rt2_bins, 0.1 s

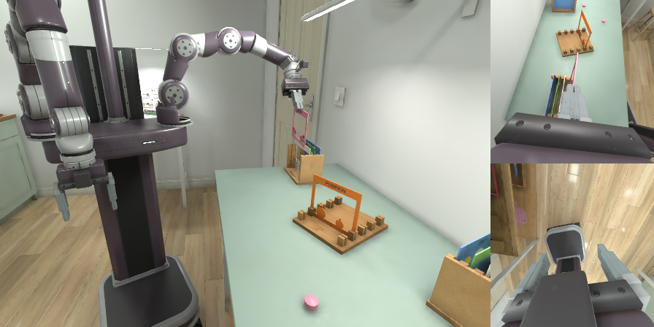R 328 -120 879, 0 0 -100, 0 -100 0, 94. L 282 603 1077, 61 -24 -75, -37 -93 -1, 1. Base. Camera 1014 -74 1212, -80 48 -35, 51 86 0

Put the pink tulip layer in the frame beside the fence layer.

0 128 128 128 128 128 128 0 128 128 123 128 128 128 255 128 128 128
